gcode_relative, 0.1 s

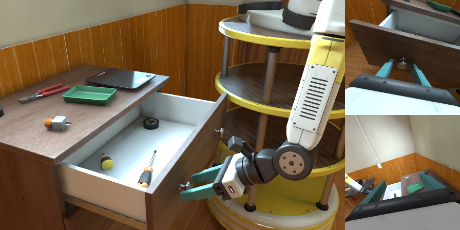R 540 -191 472, 69 70 -19, 70 -71 -6, 110. L 586 367 64, 58 -58 -57, -71 -71 0, 60. Camera 834 886 547, -32 -84 -44, -94 35 0

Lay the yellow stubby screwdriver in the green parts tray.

T2 G91 G1 X-4.3 Y3.8 Z20.0 A0.2 B0.5 C-0.9 S60.1
